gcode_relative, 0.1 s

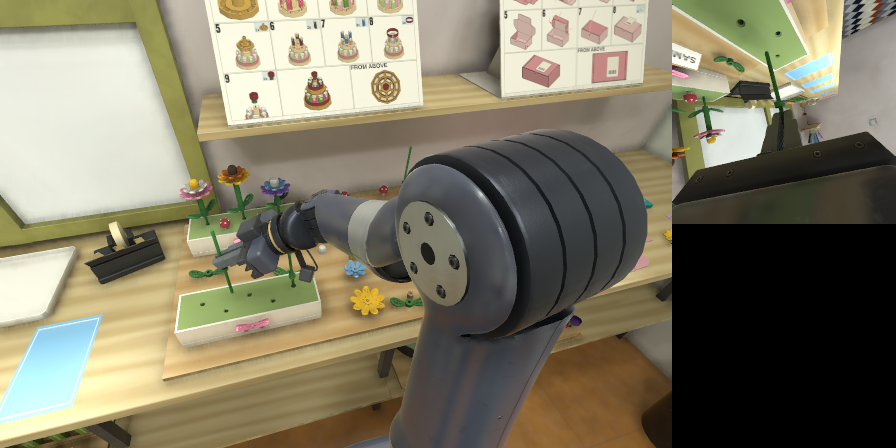R 455 237 202, 26 83 -50, -96 29 -1, 5. Base. Head -14 41. Camera 22 133 634, 73 -18 -66, -24 -97 0

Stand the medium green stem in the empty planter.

G91 G1 X-2.9 Y4.1 Z0.0 A0.1 B0.0 C0.3 S0.0
